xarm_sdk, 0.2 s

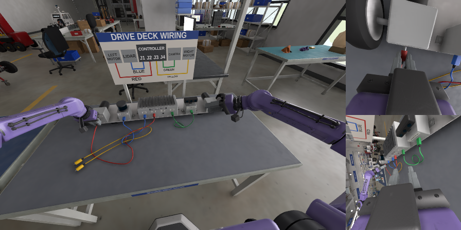R 565 -276 991, 52 69 -50, 0 -59 -81, 27. L 670 361 870, 39 0 -92, -1 -100 0, 15. Base. Camera 132 -13 1378, 72 -12 -68, -16 -99 0
right.set_servo_cartesian([565.2, -275.8, 990.7, -122.0, -17.9, -26.2])
right.set_gripper_position(241)
left.set_servo_cartesian([670.2, 361.2, 869.7, -180.0, -22.7, -0.4])
left.set_gripper_position(131)
base.move(0.0, 0.0, 0.0)

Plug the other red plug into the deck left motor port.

right.set_servo_cartesian([565.4, -275.8, 990.6, -122.0, -17.9, -26.2])
left.set_servo_cartesian([677.4, 361.1, 870.6, -180.0, -22.8, -0.4])
left.set_gripper_position(2)
base.move(0.1, 0.0, 0.0)
